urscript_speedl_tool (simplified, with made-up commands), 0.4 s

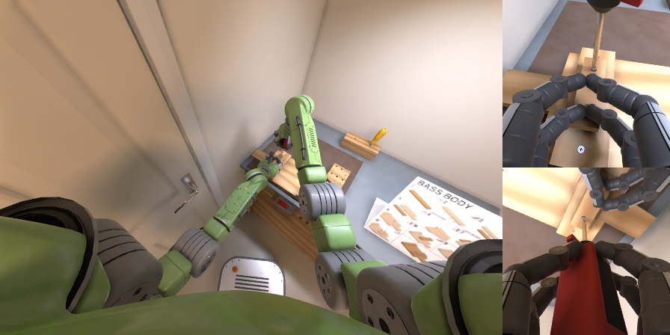R 161 598 538, 1 96 27, -99 -4 15, 10, tips 20 -10 143, 18 16 145, -18 25 145, -18 -21 145. L 121 701 497, 42 54 73, 87 0 -49, 0, tips 18 5 146, 18 -8 146, -18 -7 145, -18 6 146. Base. Camera 794, 0 83 55, 100 0 0

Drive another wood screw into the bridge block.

right: speedl(in_tool([0.001, -0.001, 0.003, 0.00, 0.00, 0.00]), a=5)
right: rq_move(255)
right: set_thumb([0.000, 0.000, 0.000])
right: set_index([0.000, 0.000, 0.000])
right: set_middle([0.000, 0.000, 0.000])
right: set_ring([0.000, 0.000, 0.000])
left: speedl(in_tool([0.000, 0.000, 0.000, 0.00, 0.00, 0.00]), a=5)
left: rq_move(255)
left: set_thumb([0.000, 0.000, 0.000])
left: set_index([0.000, 0.000, 0.000])
left: set_middle([0.000, 0.000, 0.000])
left: set_ring([0.000, 0.000, 0.000])
set_base([0.000, 0.000, 0.000])
